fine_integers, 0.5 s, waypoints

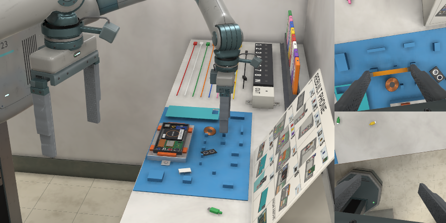R 523 -323 314, 0 0 -100, 0 -100 0, 128. L 585 332 45, 1 0 -100, 28 -96 0, 89. Base. Camera 1047 -1011 768, -39 81 -44, 90 43 -1
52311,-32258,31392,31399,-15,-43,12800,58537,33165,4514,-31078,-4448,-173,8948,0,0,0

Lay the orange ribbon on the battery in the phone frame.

52319,-32330,31378,31395,-11,42,12800,48724,23863,5224,-31087,-4501,-63,8150,-75,-1,2
